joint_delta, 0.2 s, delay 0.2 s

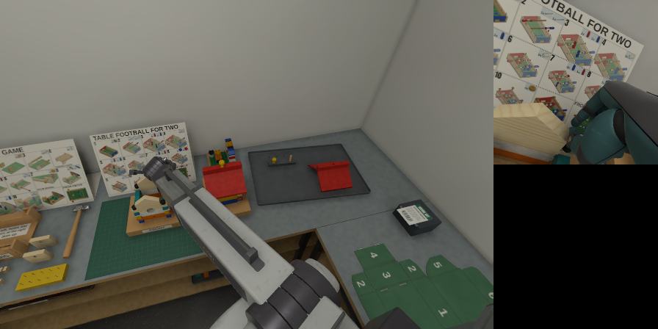R joints -7 81 103 -24 -45 56, 755 46 157, 16 15 -98, 82 -56 5, 0, tips 17 46 115, 15 68 123, 6 37 85, -9 31 78, -18 32 69. Torso joints 713. Base. Head -36 46. Camera 19 123 912, 56 -40 -72, -58 -81 0

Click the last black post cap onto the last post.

R498497499499500504536t497453508i500500500m500500501r500500500l500500501 B500500500 E501500
